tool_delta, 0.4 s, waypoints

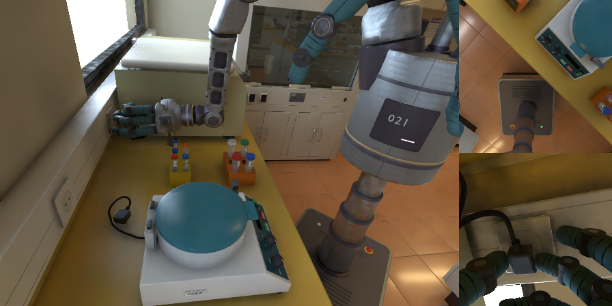R -368 431 870, -99 12 -2, 0 -17 -99, 31, tips 0 -49 231, 37 39 234, 0 10 231, -37 -29 185. L 229 101 385, 0 100 0, -81 0 59, 202, tips 0 120 232, 37 -117 234, 0 -117 234, -37 -117 234. Camera 596, 5 53 84, 100 -9 0

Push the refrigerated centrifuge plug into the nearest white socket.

R507500503500499500485t500520495i500500500m500477489r500500500 L500500500500500500500
